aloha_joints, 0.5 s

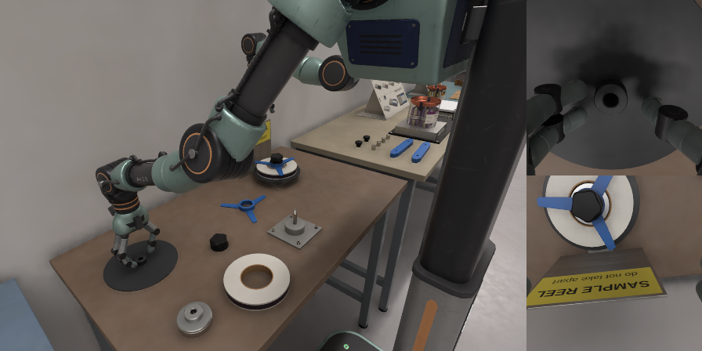R joints 41 -13 67 -11 -109 -85, 607 -130 1115, 0 0 -100, 0 100 0, 126, tips 0 -75 146, 12 74 147, -12 74 147. L joints 22 20 51 19 -75 85, 500 428 881, 0 0 -100, 14 -99 0, 42, tips 0 30 145, 12 -29 147, -12 -29 147. Torso joints 945. Base. Camera -175 626 1424, 63 -62 -46, -71 -70 -3
[0.384, 0.355, 0.883, 0.339, -1.303, 1.478, 0.33, 0.000, 0.030, 0.145, 0.012, -0.029, 0.147, -0.012, -0.029, 0.147, 0.714, -0.230, 1.175, -0.184, -1.897, -1.478, 1.00, 0.000, -0.075, 0.146, 0.012, 0.074, 0.147, -0.012, 0.074, 0.147, 0.945, 0.000, 0.000, 0.000]

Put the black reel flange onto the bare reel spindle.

[0.412, 0.344, 0.800, 0.329, -1.249, 1.459, 0.33, 0.000, 0.029, 0.145, 0.012, -0.030, 0.147, -0.012, -0.030, 0.147, 0.715, -0.230, 1.173, -0.184, -1.896, -1.478, 1.00, 0.000, -0.075, 0.146, 0.012, 0.074, 0.147, -0.012, 0.074, 0.147, 0.945, 0.000, 0.000, 0.000]
